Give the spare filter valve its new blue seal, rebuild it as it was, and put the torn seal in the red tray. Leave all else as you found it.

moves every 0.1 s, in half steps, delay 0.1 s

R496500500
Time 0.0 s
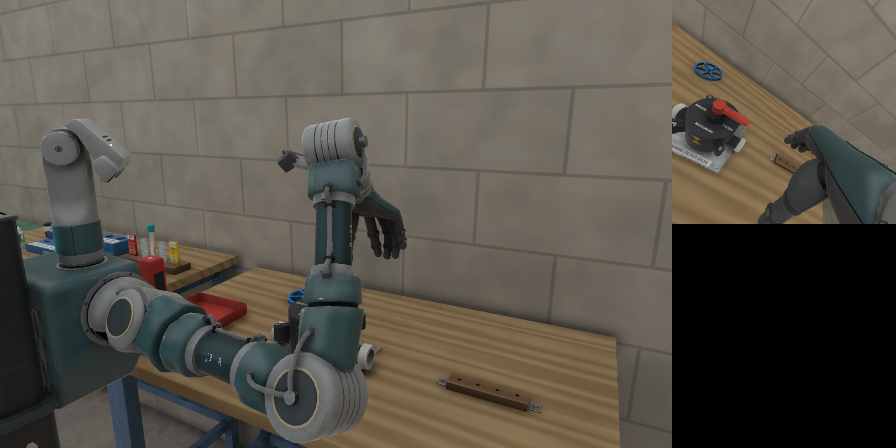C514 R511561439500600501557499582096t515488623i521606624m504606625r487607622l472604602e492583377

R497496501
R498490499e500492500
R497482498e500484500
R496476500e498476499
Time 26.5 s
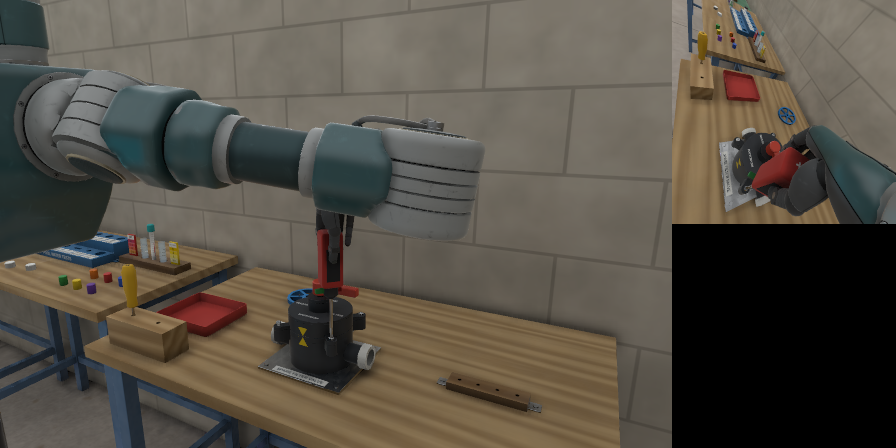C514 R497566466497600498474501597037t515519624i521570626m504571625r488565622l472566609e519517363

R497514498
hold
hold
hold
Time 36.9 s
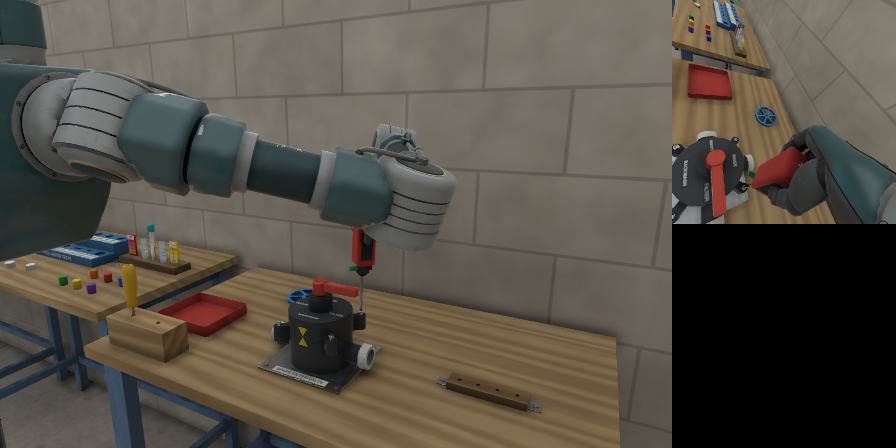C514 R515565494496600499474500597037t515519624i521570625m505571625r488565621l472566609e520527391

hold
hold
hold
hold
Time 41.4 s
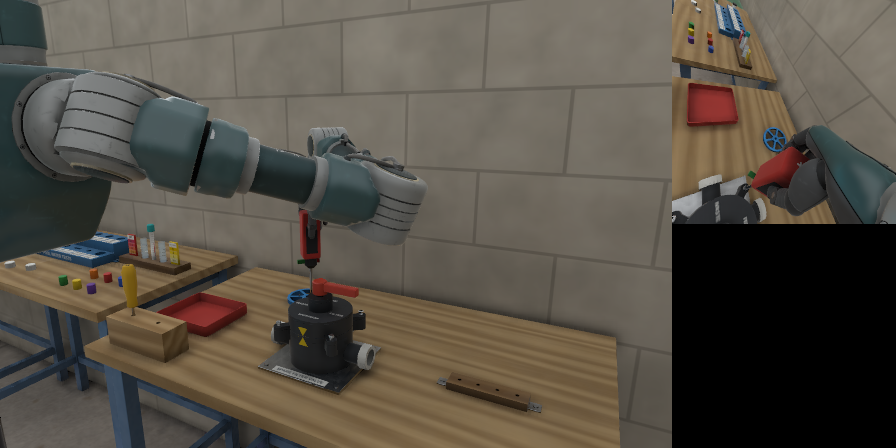C514 R486566510498600498474501597037t516519624i520570625m503570625r488565621l472566609e515531410

hold
hold
hold
hold
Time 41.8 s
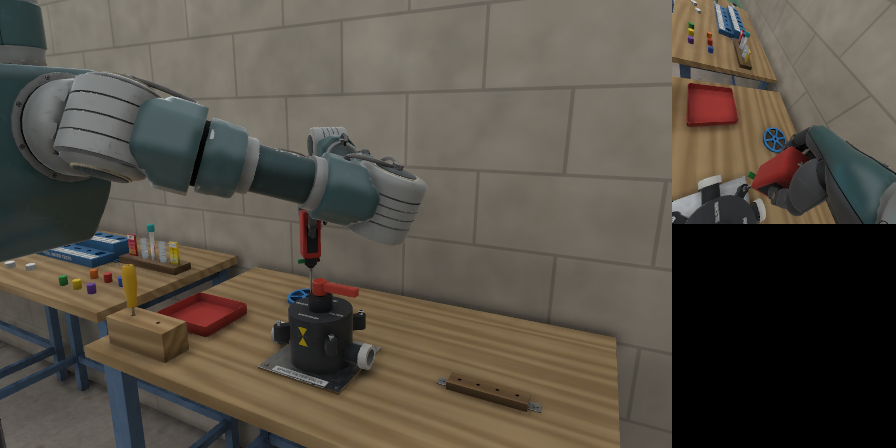C514 R486566511498600498474501597037t514519624i521570625m504571625r488565621l472566609e515531411

hold
hold
hold
hold
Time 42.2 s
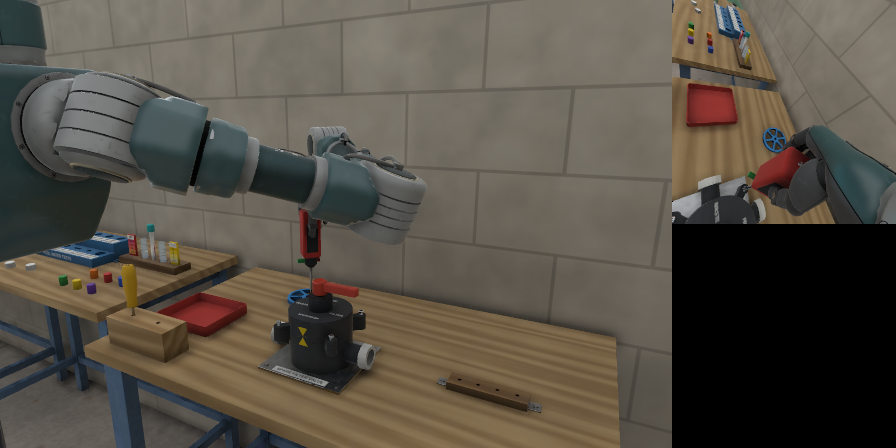C514 R486565511498600498474501597037t514519624i521570625m504571625r488565621l472566609e515531411

R497518494t501523495m500493498
hold
hold
R498518496
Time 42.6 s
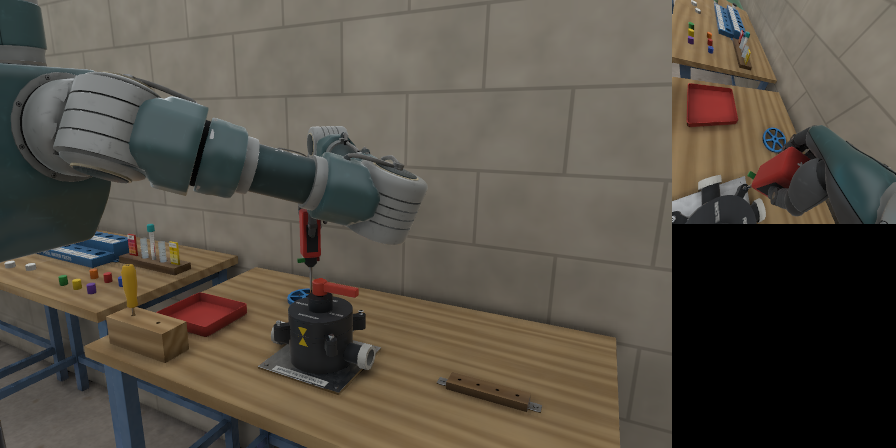C514 R486565510498600498475501597037t515519624i521570625m504571625r488565621l472566609e515531411

hold
hold
R496518495
hold
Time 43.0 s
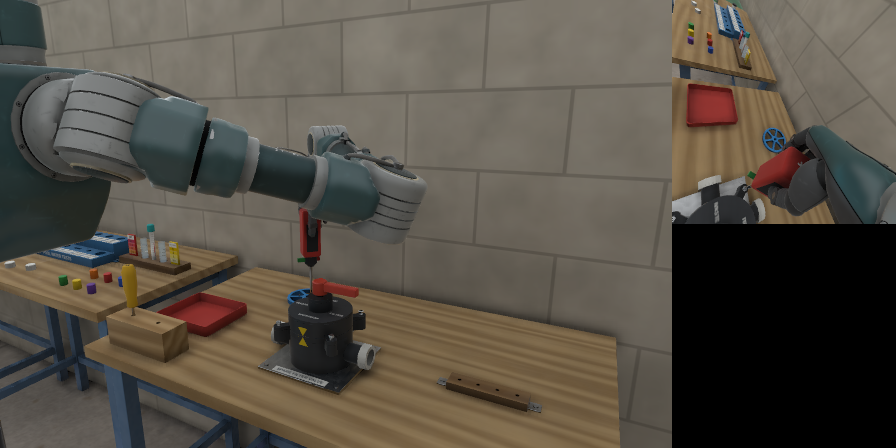C514 R486565511498600498475501597037t515519624i521570625m504571625r488565621l472566609e515531411

hold
R498518496
hold
hold
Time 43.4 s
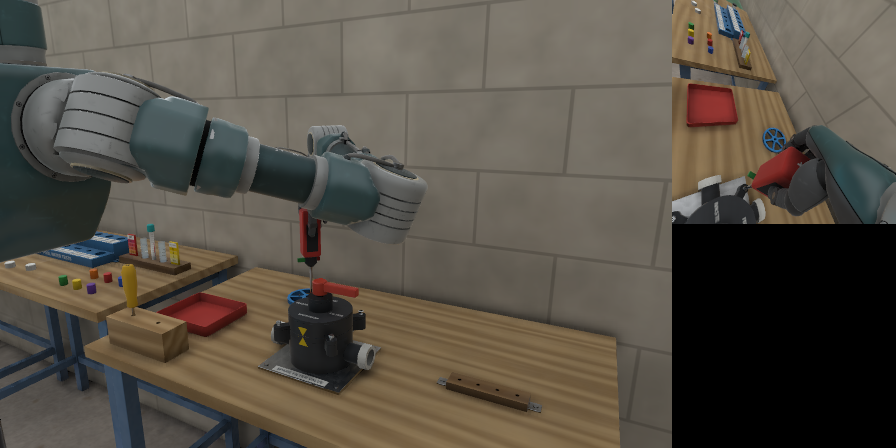C514 R486565511498600498474501597037t515519624i521570625m504571625r488565621l472566609e515531411

R496516495
hold
hold
R499518495
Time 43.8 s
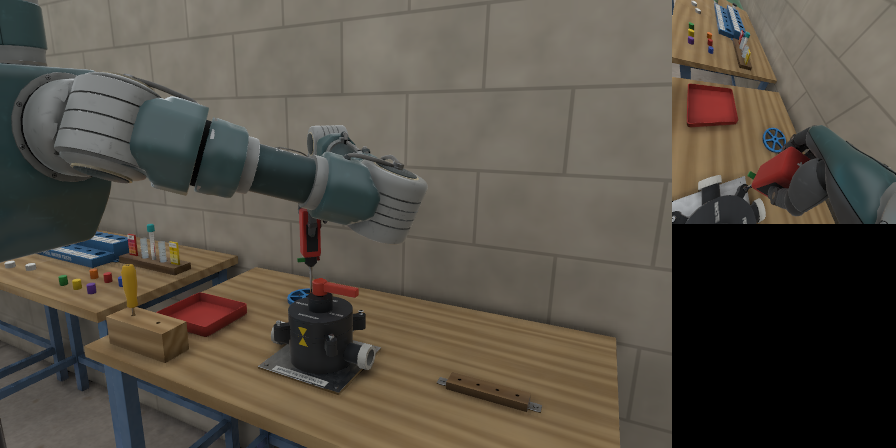C514 R485565511498600498474501597037t515519624i521570625m504571625r488565621l472566609e515531411

hold
hold
hold
hold
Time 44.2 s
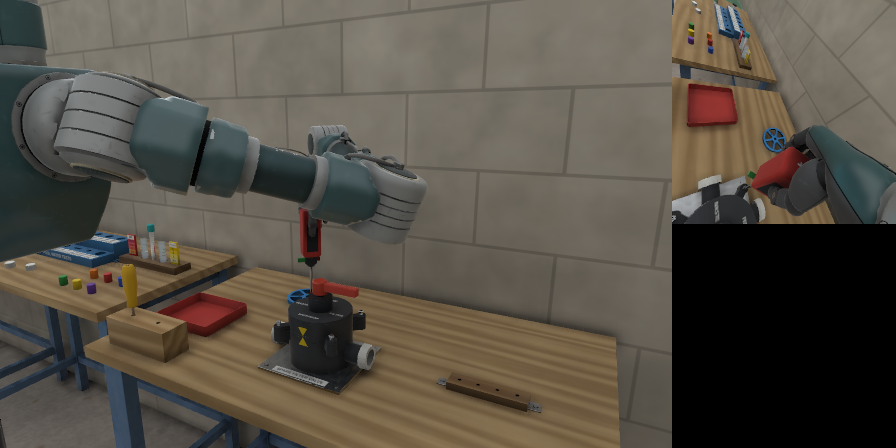C514 R486565510498600498474501597037t515519624i521570625m504571625r488565621l472566609e515531411

hold
hold
R496494495
R500472496497498501500t503535489i500481494m500490497r500496499
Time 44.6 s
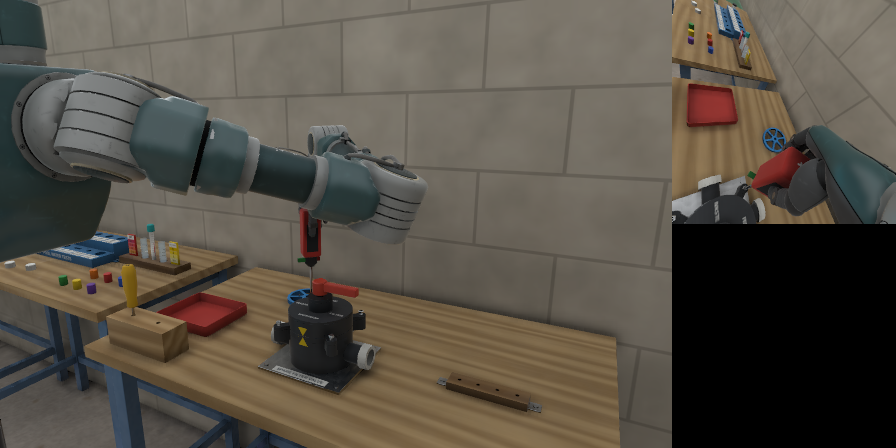C514 R486565510498600498474501597037t515519624i521570625m504571625r488565621l472566609e515531411

R519448495500490500500t505547480i499474491m500486495r500494498
R543438490500484500500t505548479i499473490m501485495
R570460483500478500500t505548479i499472490r501494498
R591490479500474500500m501484495
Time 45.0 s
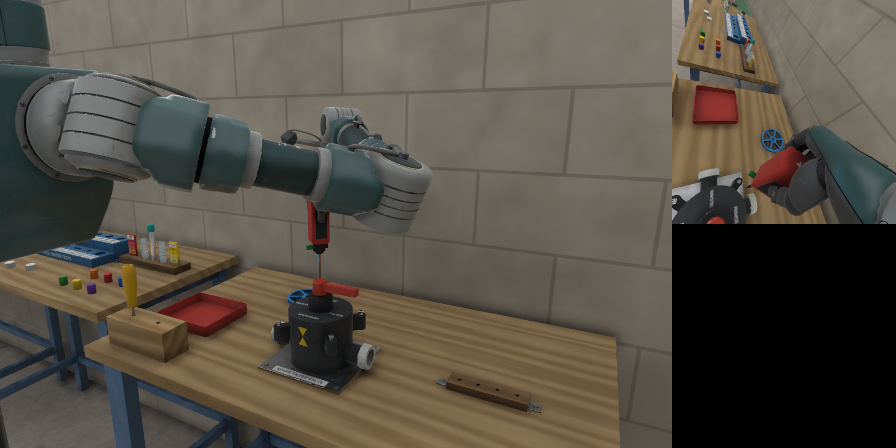C514 R492556509498600497466502594036t515520624i521571625m504571625r487564621l472566609e517527410

R597522481500474500500
R585546485500474500500
R557572490500478500500
R527588493500484500500
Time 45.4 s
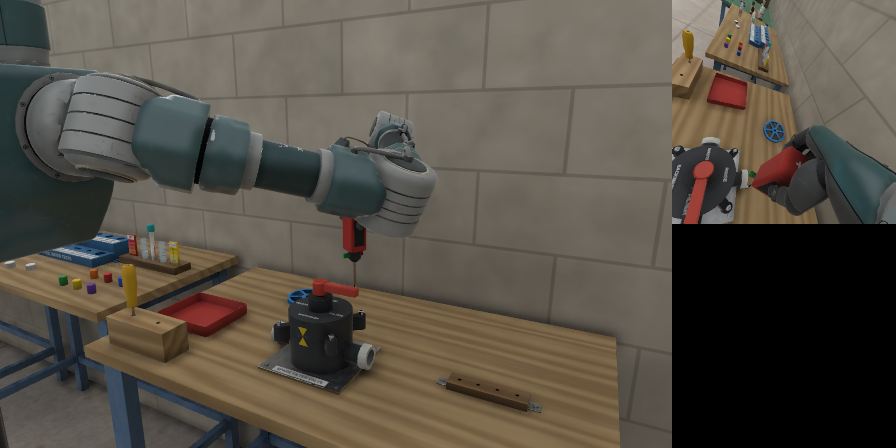C514 R512562505498600496449502586035t516520624i520571625m504571625r487563621l472566609e517527408

R508592495500490500500e488530505
R499584497501492498500e488528505
R497570498501494498500e489526507
R495554497e490522506
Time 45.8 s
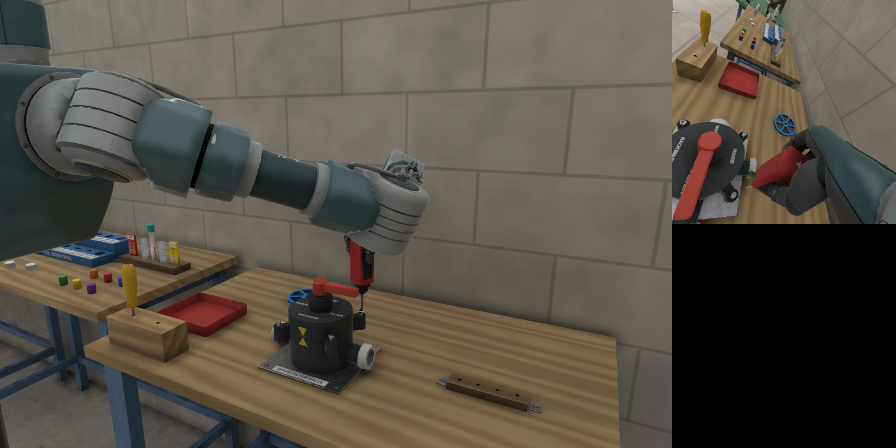C514 R515582504498600496442502582035t516521624i520571625m504571625r487563621l472566609e515534408

R488528493
R479506485
R473496482
R473496482
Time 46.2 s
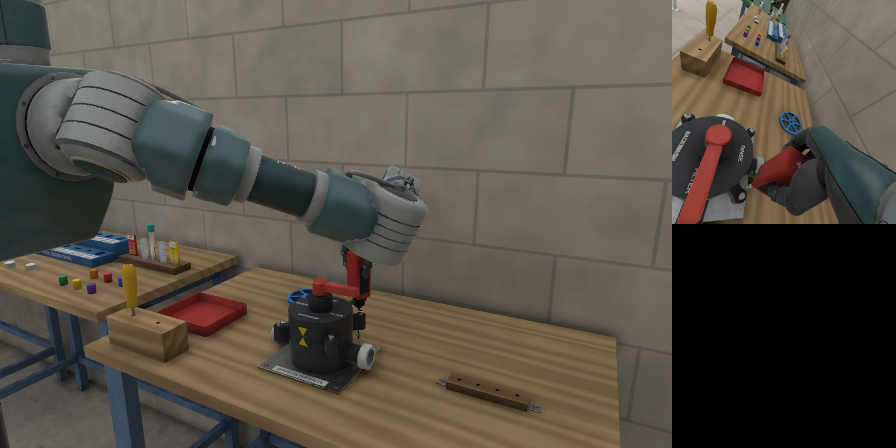C514 R512587502498600496442502581035t516521624i520571625m504571625r487563621l472566609e514537407

R475496483
R477496484499498502500
R481498489
R495498497
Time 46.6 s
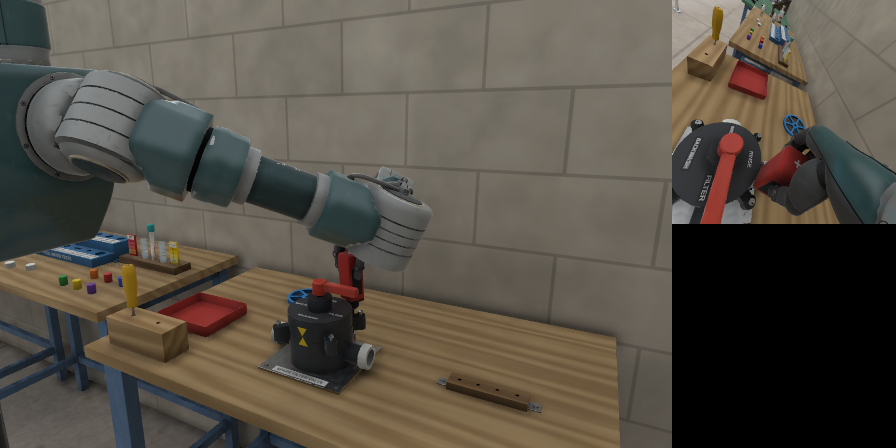C514 R508587499498600496441502581035t516521624i520571626m504571625r487563621l472566609e515537403

R513498510
R527498521
R528496523
R519496518t503547479i500471489m500483494
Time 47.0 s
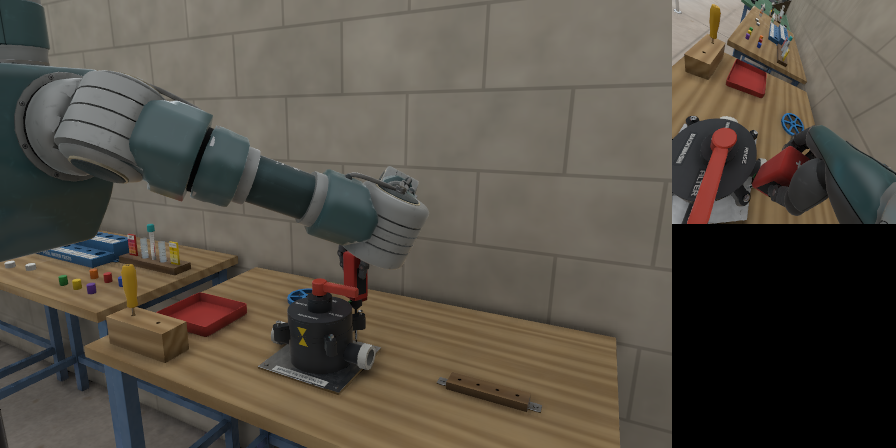C514 R512588502497600496441502581035t516521624i520571625m504571625r487563621l472566609e514538405

R509496508
R502496501
hold
hold
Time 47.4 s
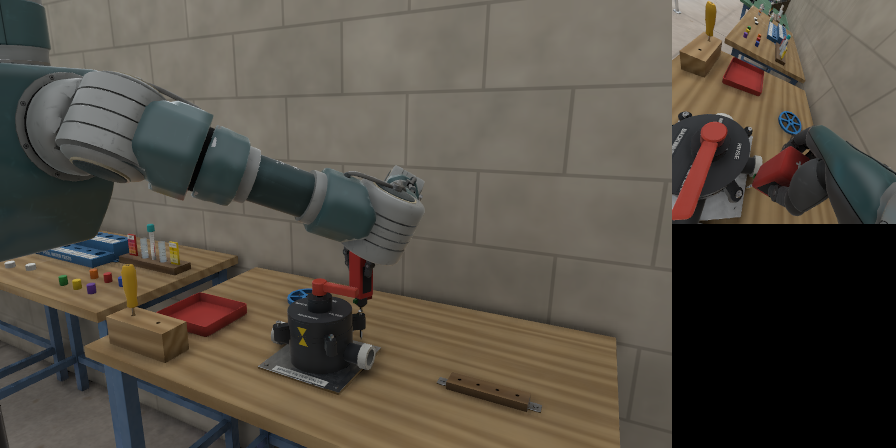C514 R514588504497600496441502581035t515521624i521571625m504571625r487563621l472566609e513537409

hold
hold
R497472498501500498500t502541484i499475492m501485495r501497500
R497444498t501536488i500478494m501487496r501498500
R498416499500498500500t501532490i500480494m501488496
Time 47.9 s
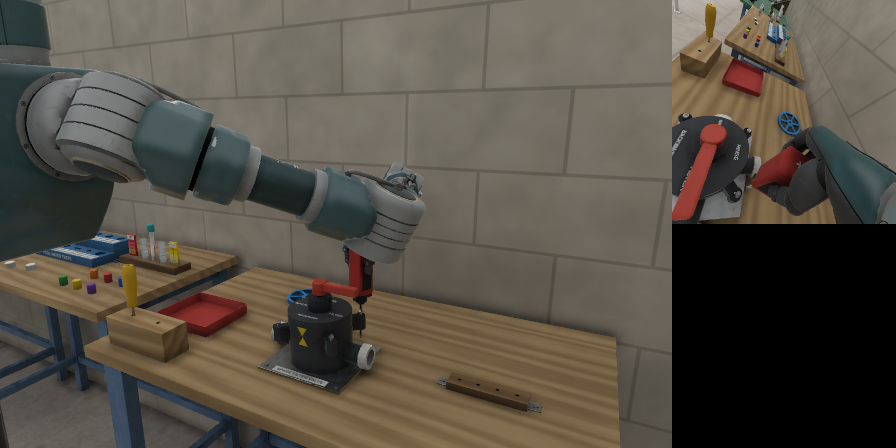C514 R514584504498600496441502581036t515520624i520571626m504571626r487563621l472566609e514537409

R491400499498496499500t500529492i500481495e513458510
R479392500500494500500t501528492i499482495m500489496e513454510
R463396497500494500500t501527493i499484496
R436414495500492500500t502526493i499485496m500490497
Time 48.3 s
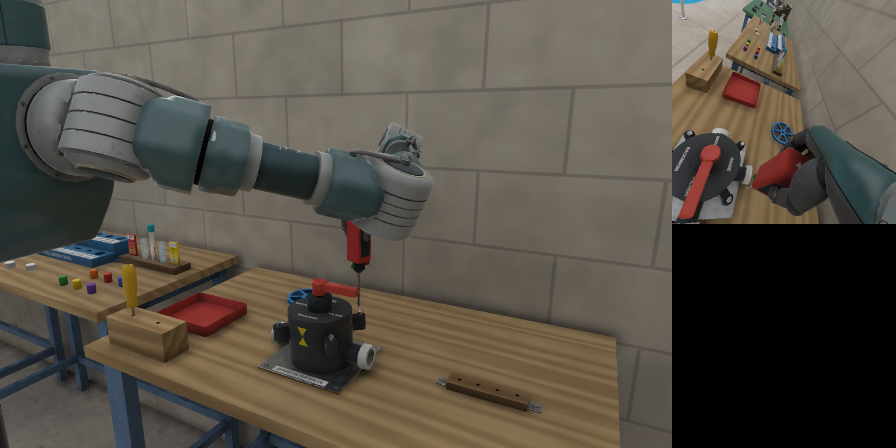C514 R512564504498600496439502579036t514519624i522570626m504571625r488563622l472566609e516529409

R413438493500490500500t502525494r500498500
R397466493499488502500i499486496m500491497
R390486493499490502500r500499500
R386502493499490502500t502524494r500501500
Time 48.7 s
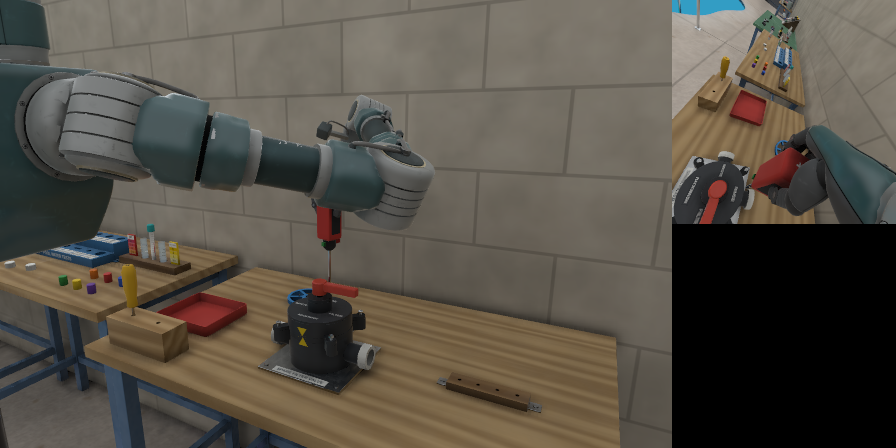C514 R493553503498600496433502574037t514519625i522570626m504571625r487563622l472566609e517525410

R387508491499488502500e491510520
R388508492500488500500r500499499e489510523
R388508492500490500500e486512529
R386508493499490502500e482512534
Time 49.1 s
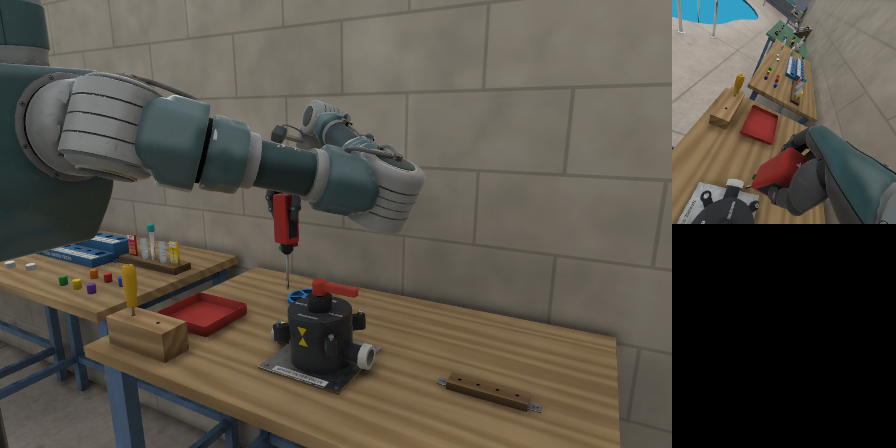C514 R470555502498600495427502569037t514519624i522570626m504571625r487563622l472566609e515528415

R387508491499490502500
R388508492500490500500
R388510492500490500500
R388510492500488500500
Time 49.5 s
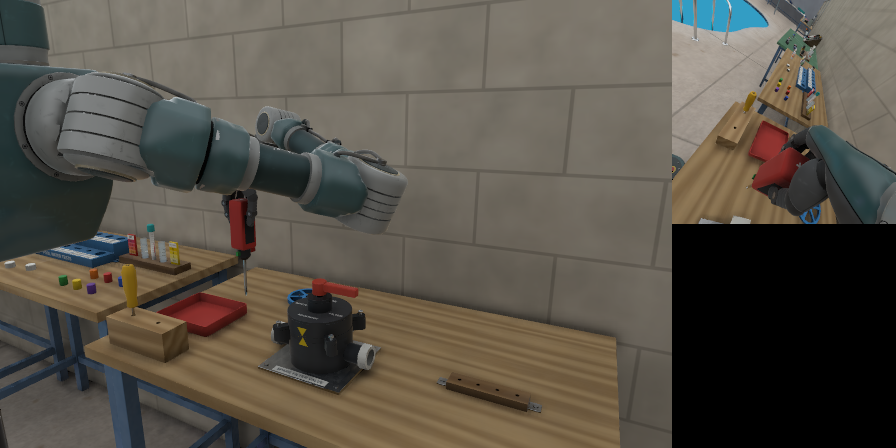C514 R446557501498600495422502563037t514519624i522570626m504571625r487563621l472566609e510531423

R388508492502488501500
R387508491501490503500t503524494r501499500
R387508491499490502500
R388508492500490500500
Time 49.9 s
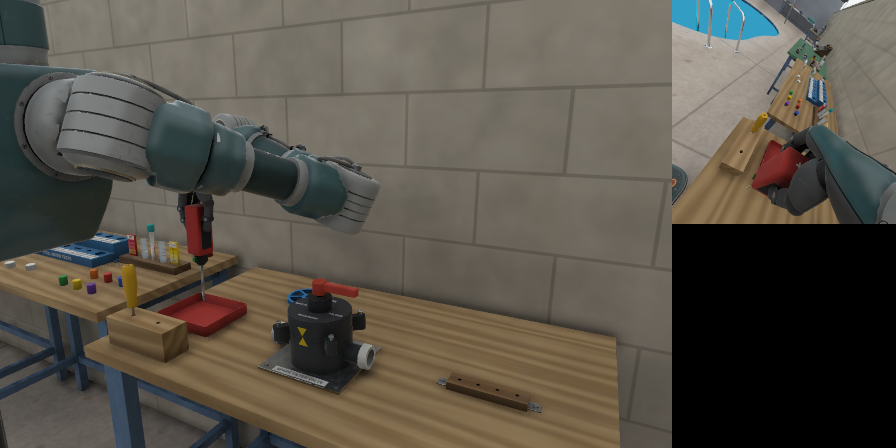C514 R422560500498600495417501556037t515519624i522570626m504571625r487563621l472566609e502534435

R395508494500490500500
R406510494502490501500
R422514494502492501500
R454522496
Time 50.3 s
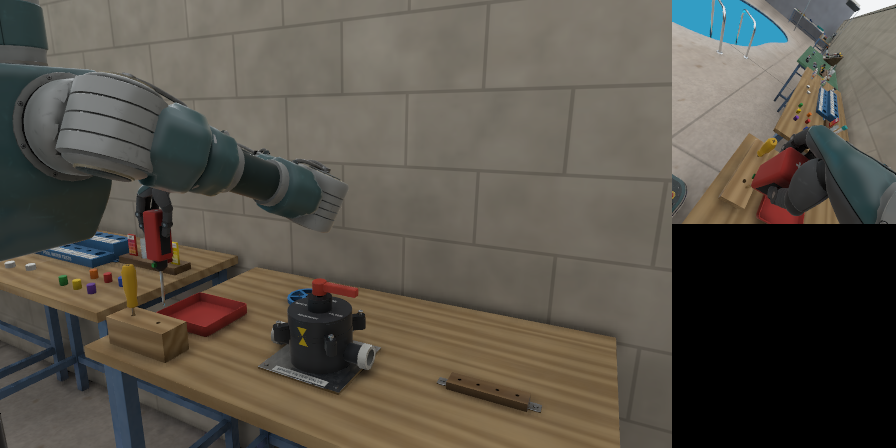C514 R401562499498600495413501550037t515519625i522570626m504571625r488563622l472566609e490536446

R483530497
R497520498
R499506497
hold
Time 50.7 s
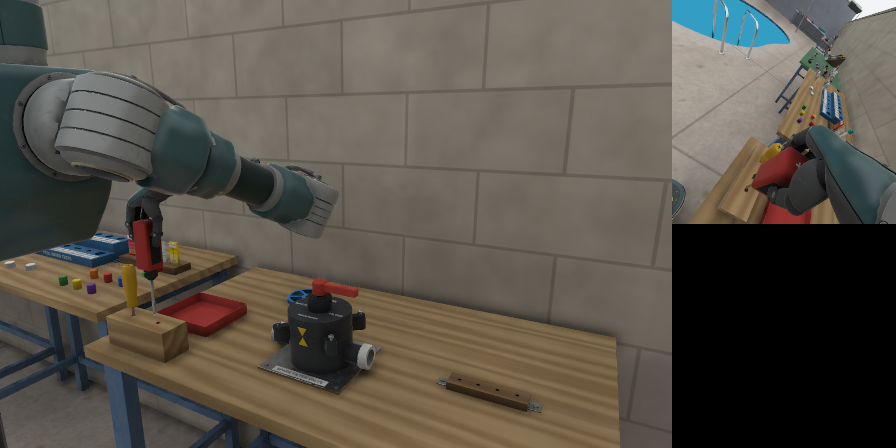C514 R397567499498600495413501549037t515519625i522570626m504571625r488563622l472566609e486539447

hold
R499502502
R501506505
R503510506
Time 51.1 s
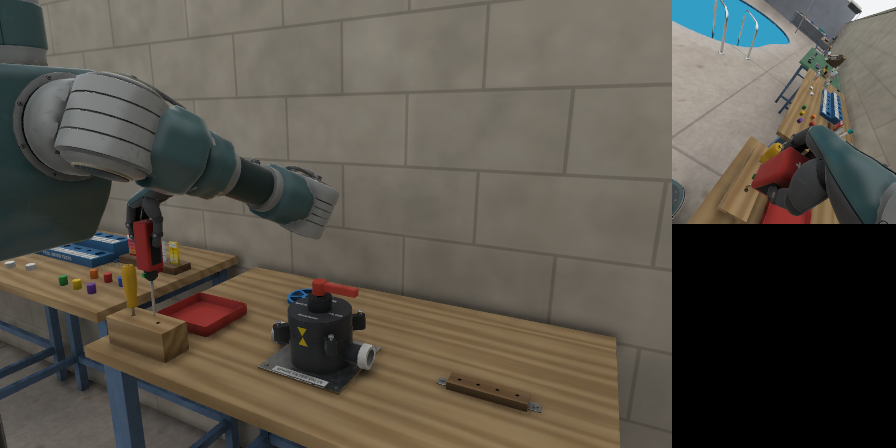C514 R398568499498600495413501549037t515519625i522570626m504571625r488563622l472566609e486540447

R501510505
R501510503
R497512501
R497514498
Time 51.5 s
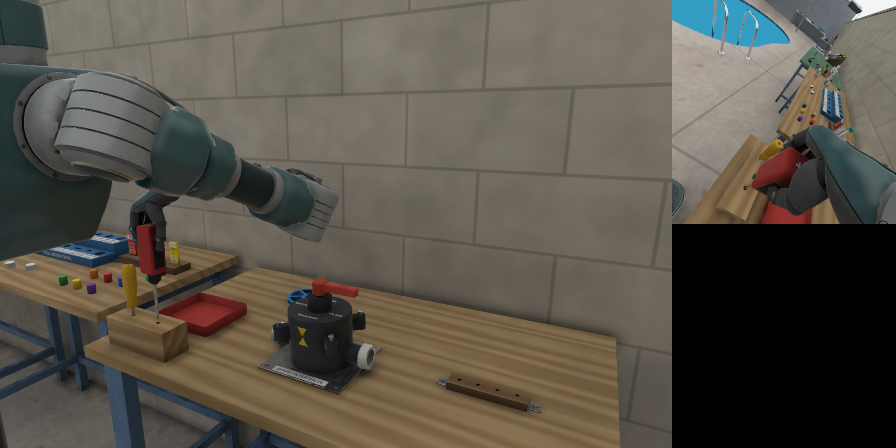C514 R398571500498600495413501549037t515519625i522570626m504571625r488563622l472566609e486541447

R497512498
R498506499
hold
hold
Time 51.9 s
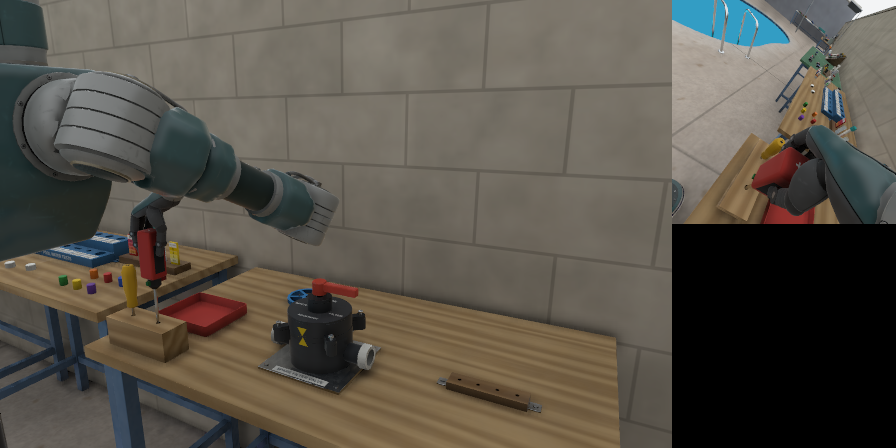C514 R398573500498600495413501549037t515519625i522570626m504571625r488563622l472566609e486542446

hold
R497518498
R497538498
R497550498e499518490
R498548499t503524494i499486496
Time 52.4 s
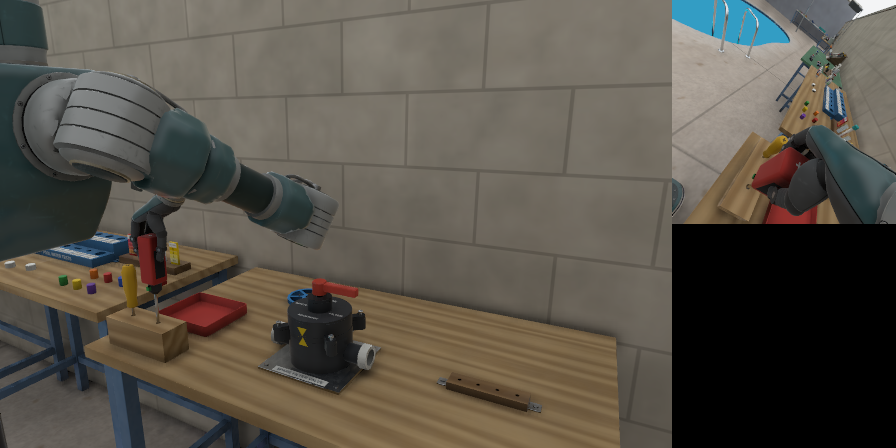C514 R398577500498600495413501549037t515519625i522570626m504571625r488563622l472566609e486544445

R498542499500500500500
R498532499t502518496i499489497m500494498
R497518498t500506499i500496499m500498499
R498506499t499500500i501500500m500501500r500501500l500501500
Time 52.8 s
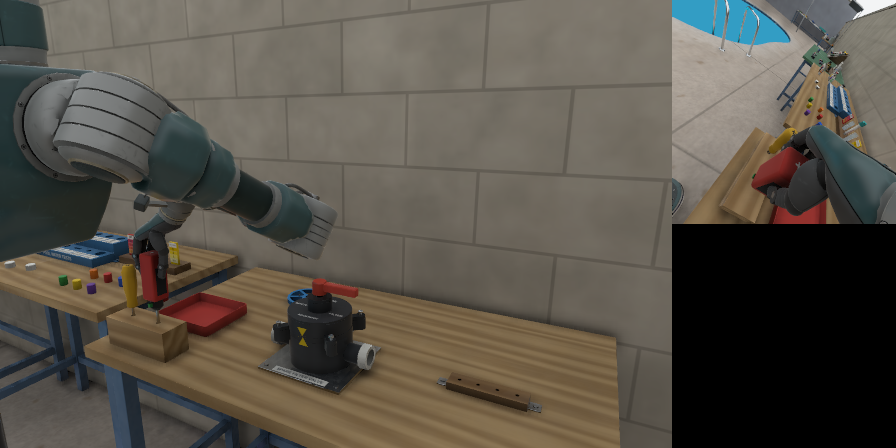C514 R398587500498600495413501549037t516519625i521570626m504571625r488563621l472566609e485548443

Rt499499500i500501500m500501500r500502500l500502500
Rt499499500i500502500m500502500r500503500l500503500
Rt500498500i500502500m500502500r500503500l500503500
Rt500495500i500506500m500505500r500507500l500507500
